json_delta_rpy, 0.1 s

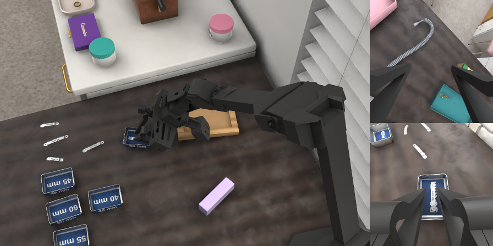R 466 -152 19, 15 62 -77, 96 -26 -2, 17. L 335 572 140, 49 3 -87, 60 -73 32, 66. Camera -125 -153 883, 57 -10 -81, -20 -98 -2

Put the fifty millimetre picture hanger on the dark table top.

{"right": {"position": {"x": 0.8, "y": 0.6, "z": -2.3}, "rotation": {"roll": 0.1, "pitch": -0.2, "yaw": 0.0}, "grip": 0.27}}
